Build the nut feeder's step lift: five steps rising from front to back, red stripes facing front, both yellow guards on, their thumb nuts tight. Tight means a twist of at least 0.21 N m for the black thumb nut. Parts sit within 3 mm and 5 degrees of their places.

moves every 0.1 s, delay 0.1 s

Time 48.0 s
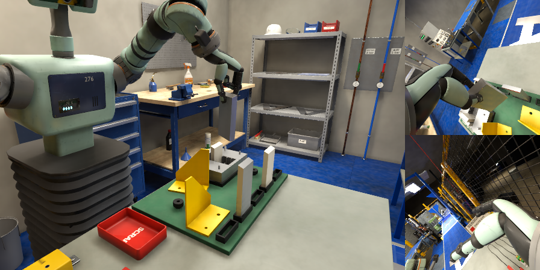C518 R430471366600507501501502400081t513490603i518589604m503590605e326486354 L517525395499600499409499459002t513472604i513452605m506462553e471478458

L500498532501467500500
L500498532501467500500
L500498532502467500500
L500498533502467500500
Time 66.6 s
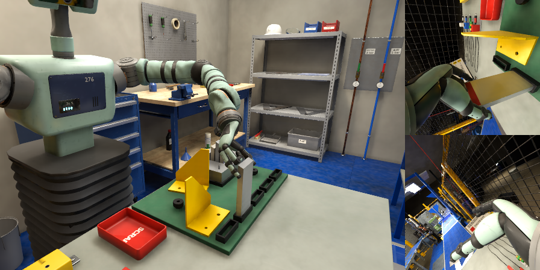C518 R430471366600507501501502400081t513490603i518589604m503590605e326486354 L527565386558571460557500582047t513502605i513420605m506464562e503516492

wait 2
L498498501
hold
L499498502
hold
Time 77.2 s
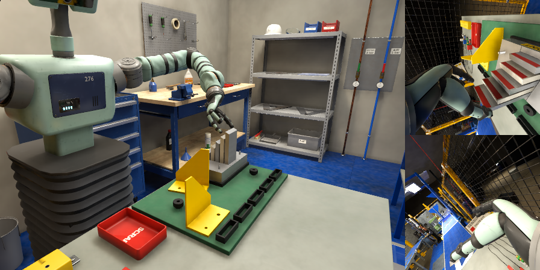C518 R430471366600507501501502400081t513490603i518589604m503590605e326486354 L521558448558571460557500582044t515500604i515424606m506463554e490504551

Lm500500505
L499498500t499499500
L499498501
L499498501t499500500i500499500m499500504
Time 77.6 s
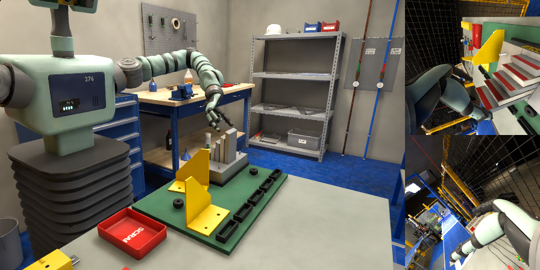C518 R430471366600507501501502400081t513490603i518589604m503590605e326486354 L520557449557571459557501582048t513503604i513419606m506464561e489504551

Lt500503500i502496500m499498518
Lt500506499i504493499m498480536
Lt500507499i504493499m498454539
Lt500506499i503496499m499455525
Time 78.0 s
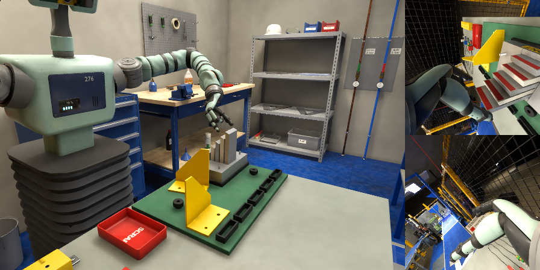C518 R430471367600507501501502400081t513490603i518589604m503590605e326486354 L520557449558571459557501582051t513504604i514416606m505464573e489504551

Lm500465508
Lm500483500
hold
L498498500500500501500t500497501i500502501m500504500
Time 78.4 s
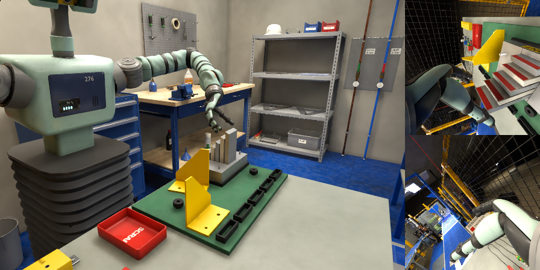C518 R430471366600507501501502400081t513490603i518589604m503590605e326486354 L520557449557571459557501582080t513511603i518411604m503414606e489504551

L491498495501499505500t500492501i500508501m500511500
L483498488501497509500t500489501i500512501m500512500
L474497480501495515500t500488500i500512500m500511499
L466498474501494520500t500488500i500511500m500512500
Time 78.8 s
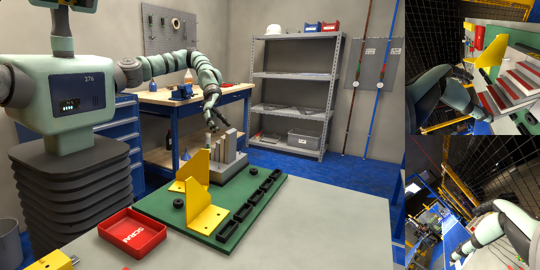C518 R430471367600507501501502400081t513490603i518589604m503590605e326486354 L517557446553576461555504583071t513504605i518419606m503421605e491503549

L463501472501494523500t500488500i500511500m500512500e514501476
L463506473500494523500t500487500i500512500m500512500
L469517477499495519500t500488500i500511500m500512500
L476526482499496515500t500489500i500512500m500507500
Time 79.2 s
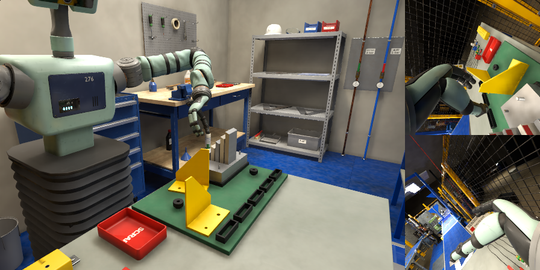C518 R430471366600507501501502400081t513490603i518589604m503590605e326486354 L500559434529590467543519588043t513489605i517433606m503435605e496504539

L485526488499498510500t500491500i500506500m500505500
L493520493499499504500t500497500i500505500m500503500
L497510497t500497500
Lt501494498i500506498m500503499
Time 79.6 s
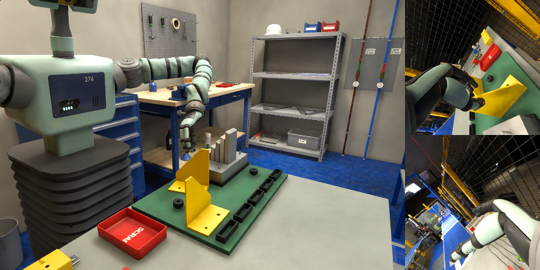C518 R430471366600507501501502400081t513490603i518589604m503590605e326486354 L493570428516593467535526590023t513479605i517443606m503443605e500512532

L499498500500500500500t500498500i500501500m500501500
Lt500495499i500504499m500502499
Lt501490497i500507498m500504499
Lt500501500i500499500m500499500
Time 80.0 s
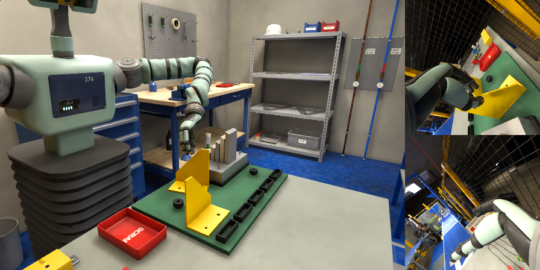C518 R430471366600507501501502400081t513490603i518589604m503590605e326486354 L493571428515593467535526590017t513475604i517446605m503445605e501513532

Li500496501m500498501
L500499502
hold
hold
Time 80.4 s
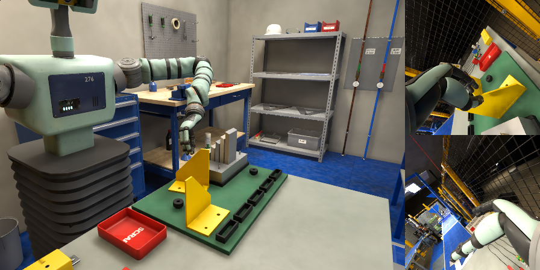C518 R430471366600507501501502400081t513490603i518589604m503590605e326486354 L493571428515593467535526590017t513475604i517446605m503445605e500513532

hold
L501506498500499500500
L502513496499499501500
L502514495e502517495
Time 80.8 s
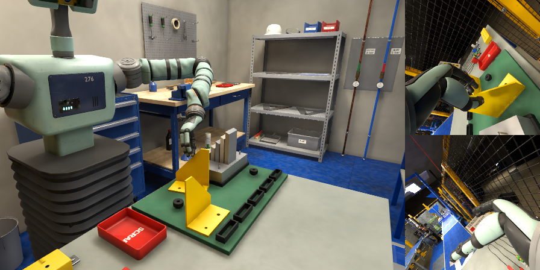C518 R430471366600507501501502400081t513490603i518589604m503590605e326486354 L494573427515593467534526590018t513476604i517445605m503445605e501514531

L503513496500499501500e501520496
L501507498
L500501500
hold
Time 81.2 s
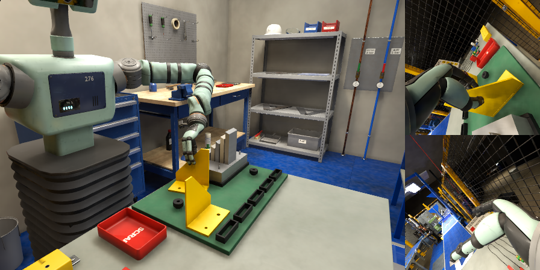C518 R430471366600507501501502400081t513490603i518589604m503590605e326486354 L495578426514593467533527590018t513476604i517445605m503445605e501520530

hold
Lt500498501i500502500m500503500
Lt500496501i500505500m500505500
Lt500496500m500505500
Lt500494500i500505500m500505500
Lt500494500i500505500m500505500
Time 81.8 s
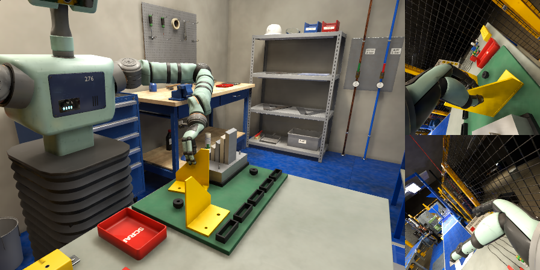C518 R430471366600507501501502400081t513490603i518589604m503590605e326486354 L495578426514593467533527590011t513473605i517449605m503449605e501520530

Li500505500m500505500
Lt500495500i500505500m500506500
Lt500494500i500506500m500501500
L499499501t500495498i500502499m500501499
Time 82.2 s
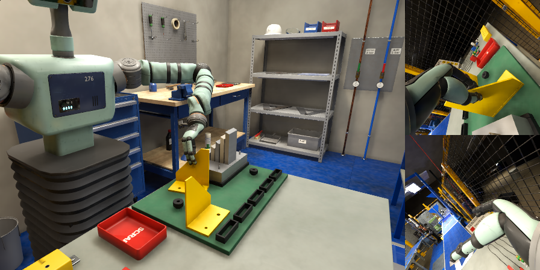C518 R430471366600507501501502400081t513490603i518589604m503590605e326486354 L495578425514593467533527590002t513468605i518454606m503454606e501520530

Lt501491496i500504497m500503497
Lt501489495i499507496m501505497
hold
hold
L499495501m500505498
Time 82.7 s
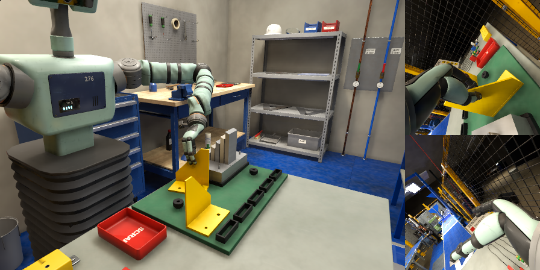C518 R430471366600507501501502400081t513490603i518589604m503590605e326486354 L495578426514593467533527590000t513467604i517454605m504453605e501520530

L499491501
L499481501
L501472502500501499500
L508467509500504499500
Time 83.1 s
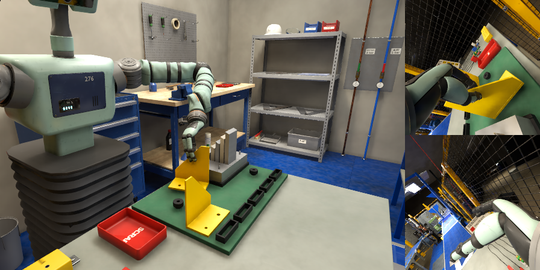C518 R430471366600507501501502400081t513490603i518589604m503590605e326486354 L495574426514593467533527590000t513467604i517454605m504454605e501518531

L517465516500508499500
L527470524501512499500
L533477530500515500500
L530486528499513501500
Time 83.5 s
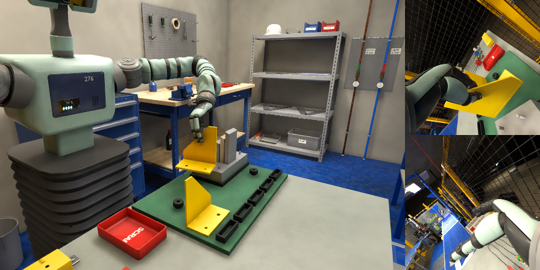C518 R430471366600507501501502400081t513490603i518589604m503590605e326486354 L502561432513593467544525586000t513467604i517454605m503454605e499512537

L523494522499510500500
L513500513
L504503505
L500502501
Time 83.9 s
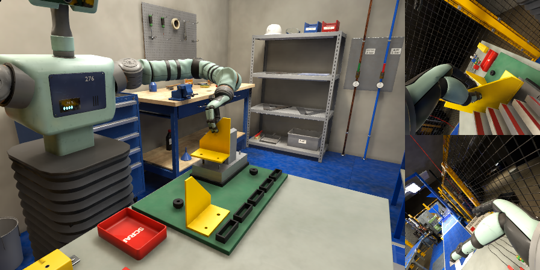C518 R431471367600507501501502400081t513490603i518589604m503590605e326486354 L513558441507593464556526579000t513467604i517454605m503454605e497515541

L499500501
hold
hold
L501500502499502501500
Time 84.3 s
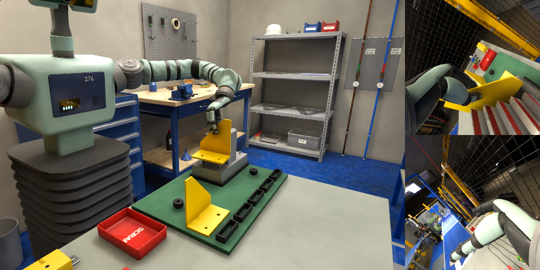C518 R430471366600507501501502400081t513490603i518589604m503590605e326486354 L513559442507593464556526579000t513467604i517454605m503454605e497515541

L502501504497505501500
L502501504496505501500
L502501504497504501500
L501499503498503501500
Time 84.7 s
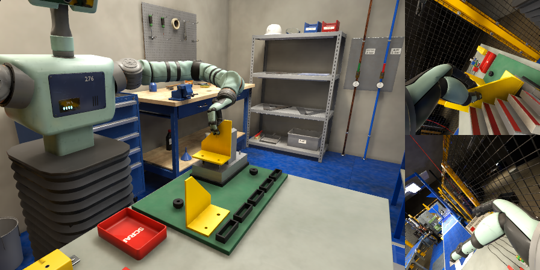C518 R430471366600507501501502400081t513490603i518589604m503590605e326486354 L514560443504592461560530575000t513467604i517454605m503454605e497517541

hold
hold
hold
hold
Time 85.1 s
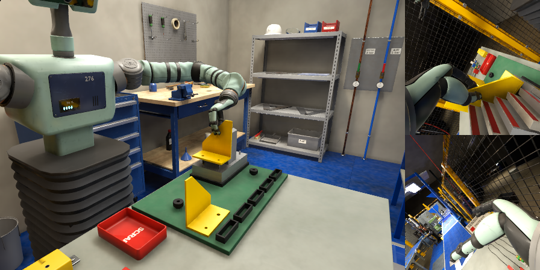C518 R430471366600507501501502400081t513490603i518589604m503590605e326486354 L515560443502591459561531572000t513467604i517454605m503454605e497518540

L498499500
hold
hold
hold
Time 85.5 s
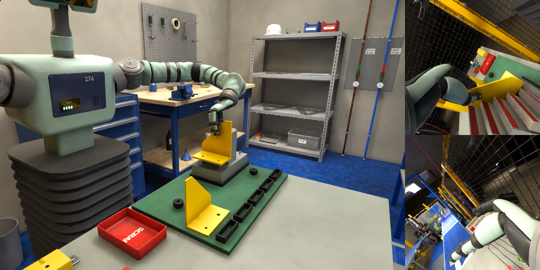C518 R430471366600507501501502400081t513490603i518589604m503590605e326486354 L514560443502591459561531572000t513467604i517454605m503454605e497518540

L499498501
L500498502500499500500
L501498502
L500499502
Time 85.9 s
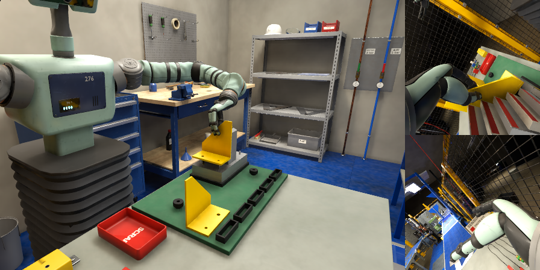C518 R430471366600507501501502400081t513490603i518589604m503590605e326486354 L515560443502591459561531573000t513467604i517454605m503454605e497518541

L499500501
hold
L499500500
L499501501
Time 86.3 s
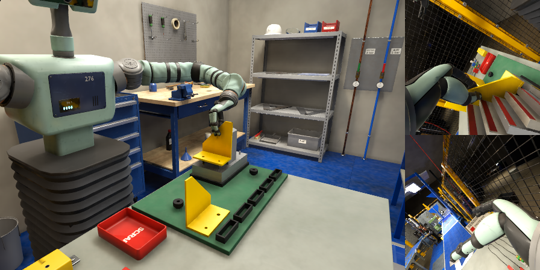C518 R430471366600507501501502400081t513490603i518589604m503590605e326486354 L515561444502591459561531573000t513467604i517454605m503454605e497519541

L499502501
L499503500
L499503500
L499503501
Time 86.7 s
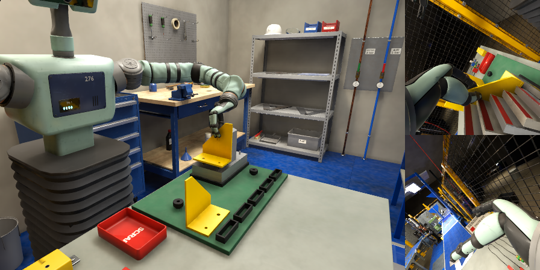C518 R430471366600507501501502400081t513490603i518589604m503590605e326486354 L515563444502591459561531573000t513467604i517454605m503454605e497519540

L498504501
L498504501
L499503501
L499503501
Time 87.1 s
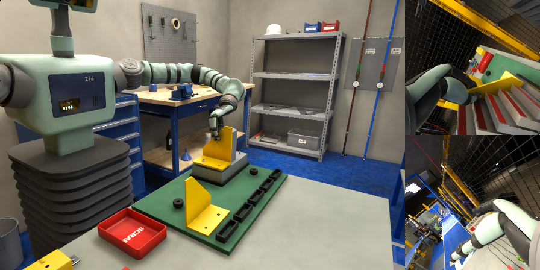C518 R430471366600507501501502400081t513490603i518589604m503590605e326486354 L515565444502591459561531573000t513467604i517454605m503454605e497521541

L499502501
L499500501
hold
hold
L499499500t500495499i500504499m500503499
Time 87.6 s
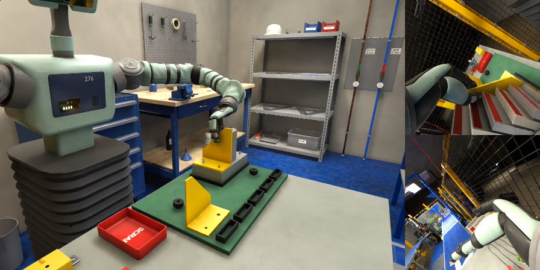C518 R430471366600507501501502400081t513490603i518589604m503590605e326486354 L515567444502591459561531573000t513466604i517454605m503454605e497521540

Lt500499500i500501500m500501500
L499498500t500501500i500499500m500499500
L499496501t500502500i500498500m500498500
L498488504t500502500i500498500m500498500
L498477507t500502500i500497500m500497500
L497465508t500506500i500494500m500494500
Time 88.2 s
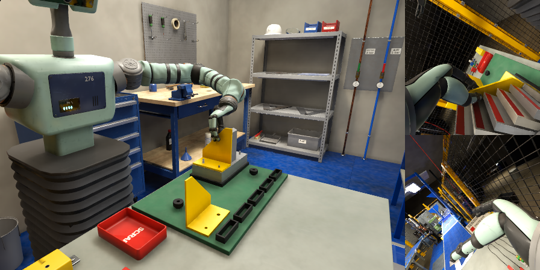C518 R431471366600507501501502400081t513490603i518589604m503590605e326486354 L515565444502591459561531573004t513469605i517452606m503452606e497520541

L498457506m500494499
L498460503t500505500m500496499
L499469501
L499482500
